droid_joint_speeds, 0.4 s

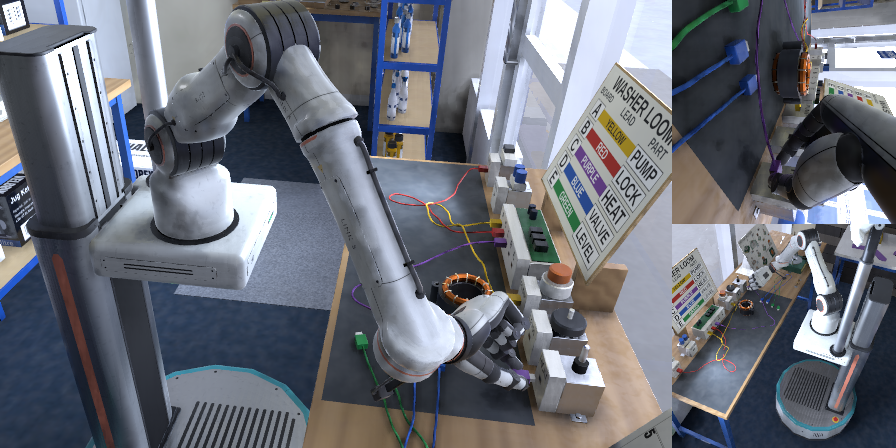R joints 42 46 97 -86 -79 3, 659 -232 903, 76 4 -65, -2 100 4, 4, tips 21 48 176, 22 84 178, 9 64 88, -14 61 79, -31 60 72. Torso joints 573. Base. Camera 433 -894 1555, -9 85 -52, 99 12 3

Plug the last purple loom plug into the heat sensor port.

[-0.02, 0.03, -0.06, 0.00, 0.01, 0.03, 1.00, 0.000, 0.000, 0.000, 0.000, 0.000, 0.000, 0.000, 0.000, 0.000, 0.000, 0.000, 0.000, 0.000, 0.000, 0.000, 0.000, 0.000, 0.000, 0.000]
